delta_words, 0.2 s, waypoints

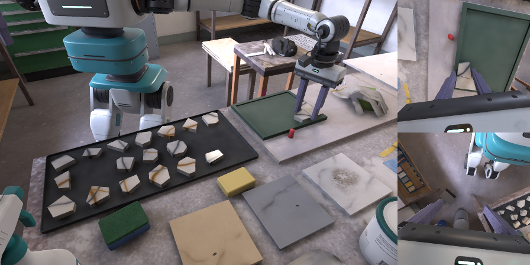R -599 217 687, 0 100 0, 98 0 -21, 128. L 343 459 652, 0 100 0, -66 0 75, 48. Camera 508, -1 64 77, 100 2 0

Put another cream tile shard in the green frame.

R right 0 L left 1 up 14 near 1 tipaway 0
